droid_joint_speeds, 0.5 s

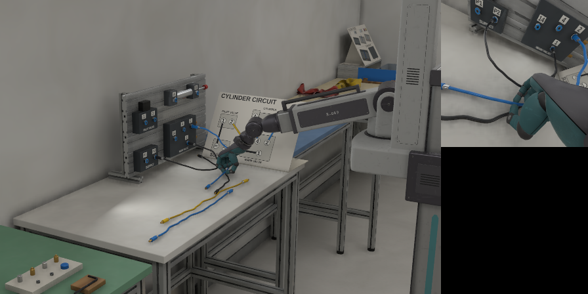R joints -12 74 29 -6 -40 34, 638 138 10, -1 23 -97, 97 -23 -7, 0, tips 17 38 104, 19 55 104, 7 32 70, -8 29 64, -17 31 57. Torso joints 697. Base. Camera -469 2328 809, 44 -86 -27, -89 -46 0

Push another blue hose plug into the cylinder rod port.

[0.00, -0.02, 0.001, -0.03, 0.03, 0.02, 1.00, 0.001, -0.002, 0.001, 0.000, 0.000, 0.000, 0.000, 0.000, 0.002, 0.000, 0.000, 0.000, 0.000, 0.000, 0.000, 0.000, 0.000, 0.000, 0.000]
